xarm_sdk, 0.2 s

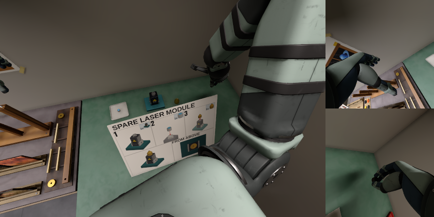R 356 -434 202, 0 0 -100, 31 -95 0, 8, tips 12 29 104, 20 51 105, 5 48 104, -8 36 48. L 524 212 426, 0 0 -100, -100 0 0, 81, tips 13 10 103, 18 -89 104, 3 -89 105, -11 -90 102. Base. Head -29 60. Camera 112 -33 684, 43 -24 -87, -48 -88 0
right.set_servo_cartesian([355.8, -433.5, 202.3, -180.0, 0.0, 18.3])
right.set_gripper_position(84)
right.move_thumb(12.3, 29.2, 103.7)
right.move_index(19.8, 51.3, 105.1)
right.move_middle(4.9, 48.4, 104.1)
right.move_ring(-8.3, 35.5, 47.5)
left.set_servo_cartesian([523.8, 212.4, 425.7, 179.9, 0.0, -90.0])
left.set_gripper_position(850)
left.move_thumb(12.6, 10.3, 103.3)
left.move_index(17.7, -89.0, 104.3)
left.move_middle(3.4, -89.5, 105.3)
left.move_ring(-10.5, -90.1, 102.1)
base.move(0.0, 0.0, 0.0)
head.move(-28.6, 60.2)

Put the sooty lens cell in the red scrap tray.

right.set_servo_cartesian([315.0, -467.7, 197.8, -180.0, 0.2, 5.8])
right.set_gripper_position(0)
right.move_thumb(15.3, 41.2, 99.7)
right.move_index(18.6, 44.0, 102.7)
right.move_middle(4.9, 44.3, 103.2)
right.move_ring(-8.3, 36.5, 46.5)
left.set_servo_cartesian([524.0, 212.3, 425.6, 179.9, 0.0, -90.0])
base.move(-0.1, 0.0, 0.0)
